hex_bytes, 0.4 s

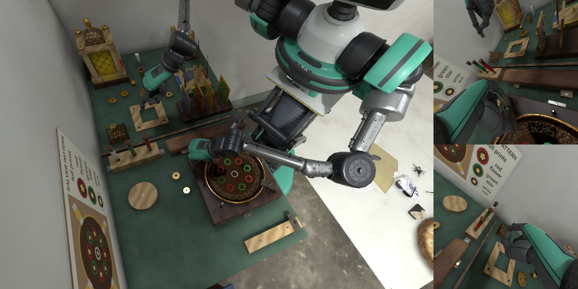R -157 614 524, 0 100 1, -92 0 -39, 0, tips 33 78 95, 28 110 121, 5 40 64, -10 37 58, -22 37 54. L -1 712 358, 4 100 1, 93 -3 -36, 34, tips 15 -13 124, 15 -81 125, 6 -45 63, -11 -43 56, -22 -42 51. Base. Camera 805, 7 86 50, 100 -8 0

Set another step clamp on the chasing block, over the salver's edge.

800800800800800800FEB8008008008008008008008008008008008008008008008007FB843800800800CDA7F983A80C7FD7CB80B800800800800800800800800800800800800
